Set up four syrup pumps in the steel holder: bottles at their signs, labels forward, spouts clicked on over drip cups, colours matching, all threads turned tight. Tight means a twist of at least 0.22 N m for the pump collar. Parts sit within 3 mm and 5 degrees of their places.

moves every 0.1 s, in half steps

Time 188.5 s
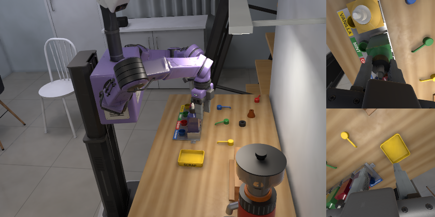C531 R526673515500600500440500420050e467596460 L526691595500600501576500435032e502666669

hold
hold
hold
hold
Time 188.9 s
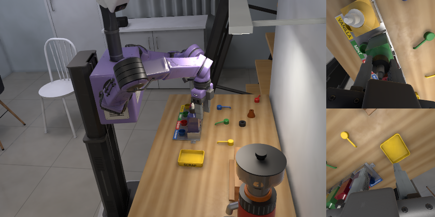C531 R526673515500600500440500420050e467596460 L526691595500600500571500430032e502669668

L500502500500502500518
hold
hold
L500500500
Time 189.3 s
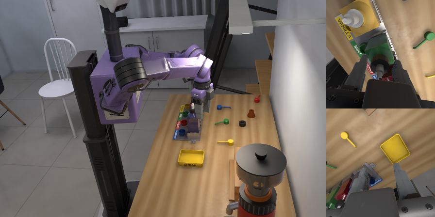C531 R526674515500600500440500420050e467596460 L526691595500600500570500429050e501670668

L500500500499490498500
L500500500499452498500e500492504
L500500500500410500500
L500498500500378500500
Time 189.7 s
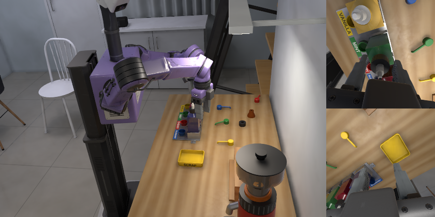C531 R526673515500600500440500420050e467596460 L526691595500600500583500445050e502669668

L501498502500364500500
L503496501500358500500
L501498502500358500500
L500496500499356498500
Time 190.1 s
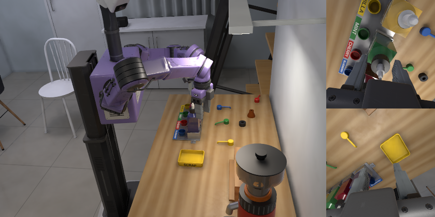C531 R526673515500600500440500420050e467596460 L526691595500600500598500518050e503659672

L501498502499358498500e499452516
L500498500499358498500
L501498502498358501500e498462510
L500498500500356500500
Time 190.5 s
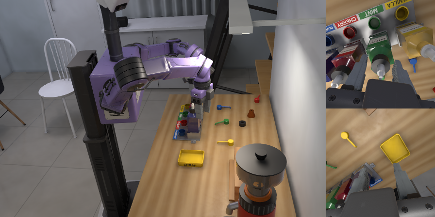C531 R526673515500600500440500420050e467595460 L526691595500600500556500583050e502651674

L500500500500356500500
L498500501500356500500e497460508
L498500501500358500500
L498500501500358500500e497466504
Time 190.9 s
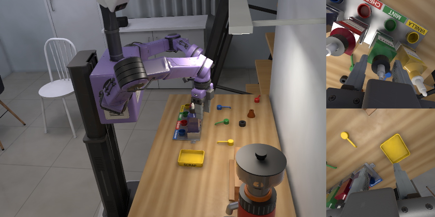C531 R526673515500600500440500420050e467595460 L526691595500600500480500598050e502645675

L500500500500358500500
L500500500500356500500e496462502
L500498500500356500500
L498498501500356500500e496462500
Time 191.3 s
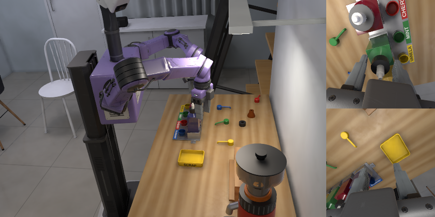C531 R526674515500600500440500420050e467596460 L526691595500600500416500555050e502638676

L500498500500358500500
L500500500500358500500e496464500
L500500500500358500500
L500500500500356500500e496464495
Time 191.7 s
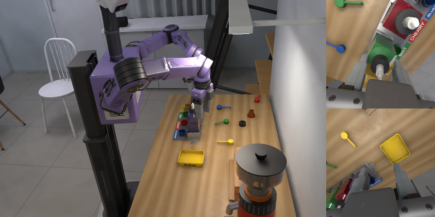C531 R526673515500600500440500420050e467596460 L526691595500600500402500479050e501632675

L499500498500356500500
L500500500500358500500e494464496
L500500500500358500500e495466494
L500500500500358500500
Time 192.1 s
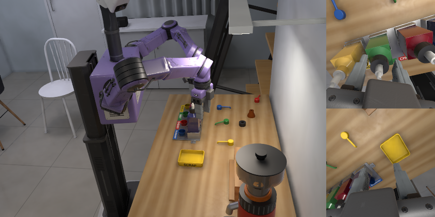C531 R526673515500600500440500420050e467596460 L526691595500600500446500416050e500626674

L500498500500356500500e492462493
L500498500500356500500
L500498500500366500500e491464491
L500500500500406500500
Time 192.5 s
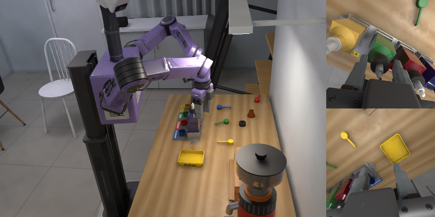C531 R526674515500600500440500420050e467596460 L526691595500600500512500401050e499620673

L500500500500448500500
hold
hold
hold
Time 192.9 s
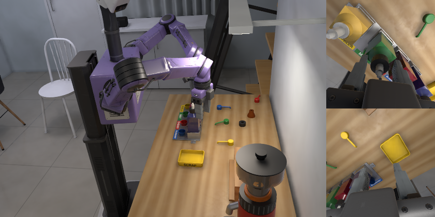C531 R526673515500600500440500420050e467596460 L526691595500600500543500410050e499618672

L500500500500500500460
L500500500500500500460
L500500500500500500460
L500500500500500500490
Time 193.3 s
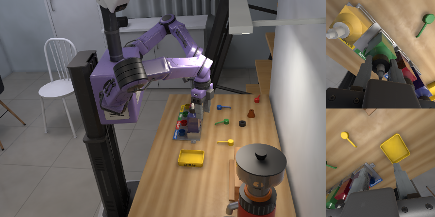C531 R526673515500600500440500420050e467596460 L526691595500600500543500410033e499618672

L500500500500500500490
L500500500500528500490
L500500500500570500500e505522506
L500502500500608500500
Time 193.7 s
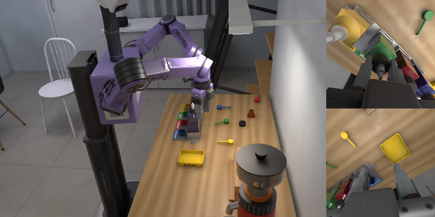C531 R526673515500600500440500420050e467596460 L526691595500600500531500405033e499619673

L500502500500628500500e510542511
L500502500500638500500
L500502500500640500500e508546512
L500502500500642500500
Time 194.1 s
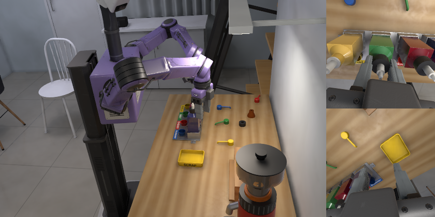C531 R526673515500600500440500420050e467596460 L526691595500600500460500409033e500625674

L500502500500642500500
L500502500500642500500e505540506
L500502500500642500500
L500502500500642500500e506546504
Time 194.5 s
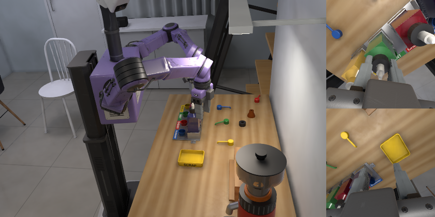C531 R526673515500600500440500420050e467596460 L526691595500600500407500464033e501631675

L499502498498642501500
L499502498498642501500
L499502498498642501500e503538501
L499502498500642500500
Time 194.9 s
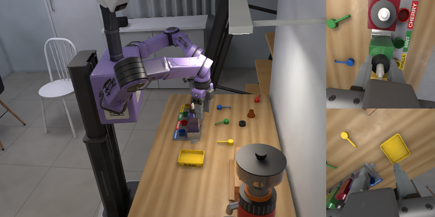C531 R526674515500600500440500420050e467596460 L526691595500600500409499540033e502637675

Re500506500 L499502498500642500500e503544501
L499502498498642501500
L499502498498642501500
L499502498498642501500e500542500
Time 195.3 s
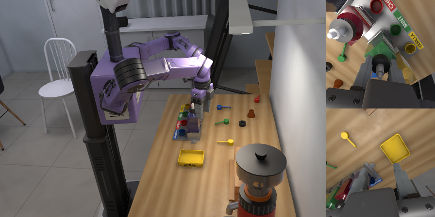C531 R526673515500600500440500420050e467596460 L526691595500600501464499593033e502643675

L499502498498642501500
L499502498498642501500e501548493
L499502498498642501500
L497502499498642501500
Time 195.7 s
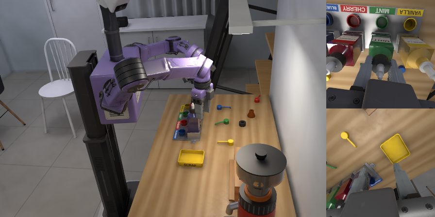C531 R526674515500600500440500420050e467596460 L526691595500600501540499592033e503650674

L497502499498642501500e498546492
L497502499498642501500
L497502499498642501500e497552488
L499502498498642501500
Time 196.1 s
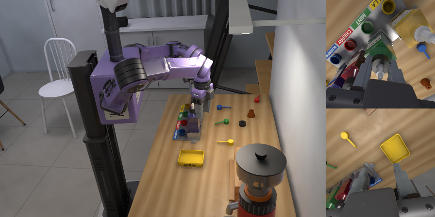C531 R526673515500600500440500420050e467596460 L526691595501600500593499536033e502657673

L500502500501640502500e497552484
L500502500501614502500
L500502500501572502500
hold
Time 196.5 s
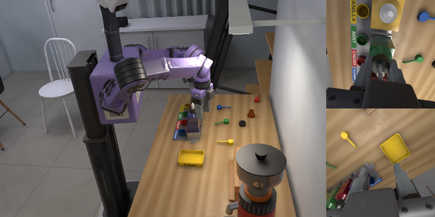C531 R526673515500600500440500420050e467596460 L526691595500600500596500473033e502663671

L500502500500514500500
hold
hold
hold
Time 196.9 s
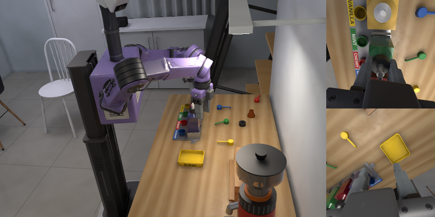C531 R526673515500600500440500420050e467596460 L526691595500600500595500467032e502664671

L500502500500524500500
L500502500500542500500
L500502500500540500500
hold
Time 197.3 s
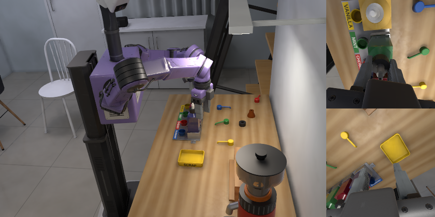C531 R526673515500600500440500420050e467596460 L526691595500600500589500454032e502665670

L500502500500514500500
hold
hold
hold
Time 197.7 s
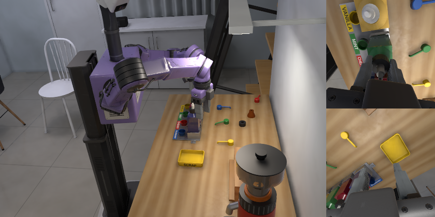C531 R526673515500600500440500420050e467596460 L526691595500600500587500450032e502665670

L500502500500504500518
hold
hold
hold
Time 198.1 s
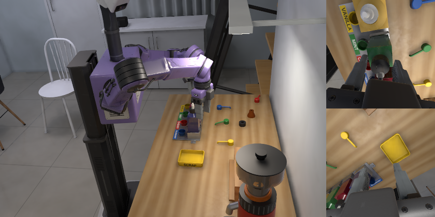C531 R526673515500600500440500420050e467596460 L526692595500600500586500449050e502666670

L500486500
L500464500
L500448500500488500500
L500442500500470500500
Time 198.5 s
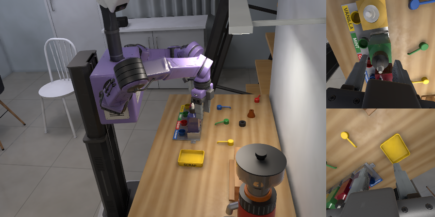C531 R526673515500600500440500420050e467596460 L526688595500600500586500450050e503662670

L504450498500444500500
L513458494500422500500e512444501
L520470490500408500500e513450494
L525480488500402500500
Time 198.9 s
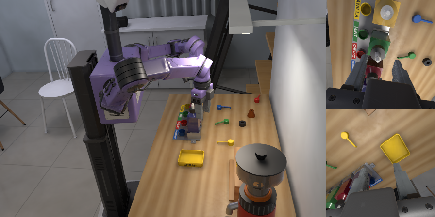C531 R526673515500600500440500420050e467596460 L528680594500600500600500491050e505652671

L531486482500398500500
L538488482500396500500
L545492478500396500500e515462480
L550494476499396498500e514468473
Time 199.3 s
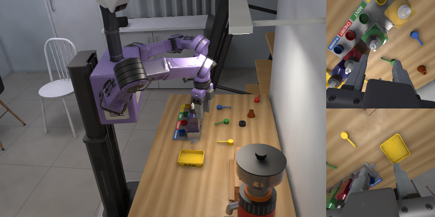C531 R526673515500600500440500420050e467596460 L533678592500600501592500540050e507645668

L557496470499398498500e520470464
L565496469499398498500e520466459
L572498465499398498500e520466455
L577502462499396498500e521470447
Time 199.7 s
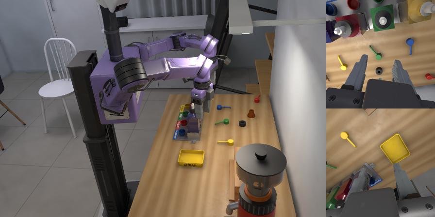C531 R526674515500600500440500420050e467596460 L543678587500600500555500583050e510640662

L583506460499396498500e522474440
L586514458499396498500e523482433
L587526455499396498500e521490430
L589540454499396498500e521498423
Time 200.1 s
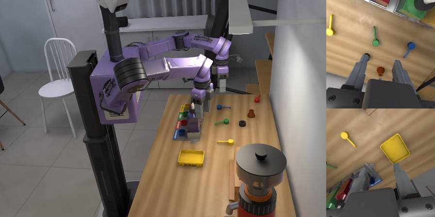C531 R526673515500600500440500420050e467596460 L558680580499600500493500600050e514636652

L587558455500398500500e518506418
L582576458500398500500e515518417
L576594463499398498500e512530421
L568608467501396497500e508542420
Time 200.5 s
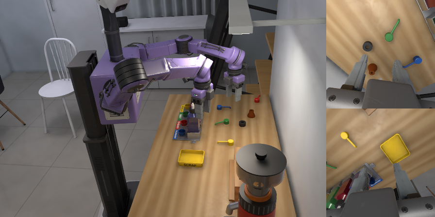C531 R526674515500600500440500420050e467596460 L572692573499600500440499580050e517638638

L561616470501400497500e505548420
L553618472501406497500e498554419
L540608478499418498500
L526588485499436498500
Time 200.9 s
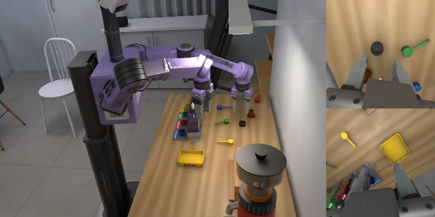C531 R526673515500600500440500420050e467596460 L579708569499600500411499545050e517646625

L514562493499456498500
L505536497
L502516499
hold
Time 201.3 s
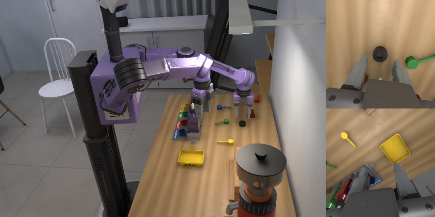C531 R526673515500600500440500420050e467596460 L581716568500600500404500527050e517649621

hold
L500502500
hold
L500504500
L500520500
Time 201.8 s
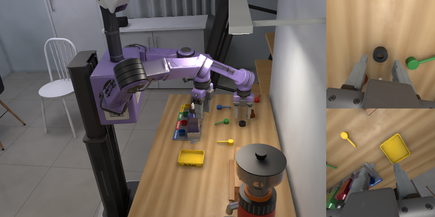C531 R526673515500600500440500420050e467596460 L581716568500600500404500527050e517650621

L500538500
L500550500
L502552499
L500544500
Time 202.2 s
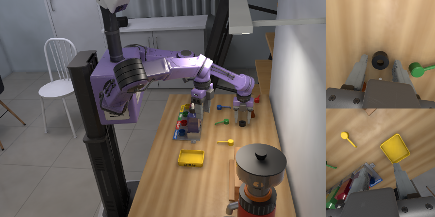C531 R526673515500600500440500420050e467596460 L581723568500600500404500527050e516653619

L500532500
L500518500
L500510500500500500460
L500504500500500500460
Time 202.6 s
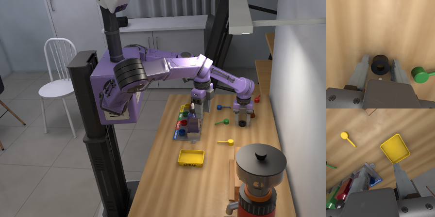C531 R526673515500600500440500420050e467596460 L581727568500600500404500527033e516655617

L500502500500500500460
L500500500500500500490
L498498501500498500490
L495482504500492500490
L491462509500482500500
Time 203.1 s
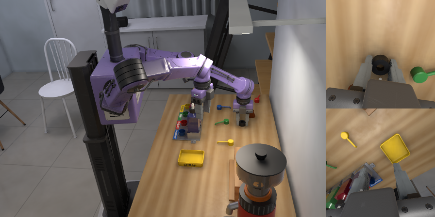C531 R526674515500600500440500420050e467596460 L581727568500600500403500526033e516654618

L477444522500460500500e513464567
L461436539500436500500e511452597
L448430552500414500500e505440615
L438428559500400500500e496430615
